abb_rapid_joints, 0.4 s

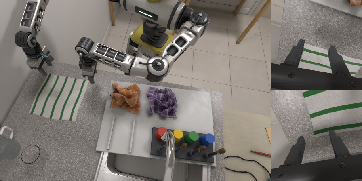R joints 109 49 -122 78 -74 77 -86, 514 -340 243, -1 0 -100, 94 34 -1, 50. L joints 85 -5 -80 73 81 -97 14, 432 -101 266, 3 -2 -100, 89 45 1, 51. Torso joints 444. Base. Camera 730 300 1011, -41 -22 -89, -52 85 3
T_ROB_R: MoveAbsJ [108.9,49.0,-121.7,78.1,-74.0,76.5,-85.9], vmax, fine, tool0;
T_ROB_R: g_MoveTo 50.4;
T_ROB_L: MoveAbsJ [84.9,-4.7,-80.2,73.4,81.0,-96.7,13.9], vmax, fine, tool0;
T_ROB_L: g_MoveTo 50.6;
Set_torso [444.3];
Set_base [0.0,0.0,0.0];

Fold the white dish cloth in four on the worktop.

T_ROB_R: MoveAbsJ [103.9,48.6,-121.8,75.1,-75.1,72.5,-88.2], vmax, fine, tool0;
T_ROB_L: MoveAbsJ [83.1,-14.9,-82.7,58.5,79.4,-94.3,2.5], vmax, fine, tool0;
Set_base [0.3,0.0,0.0];
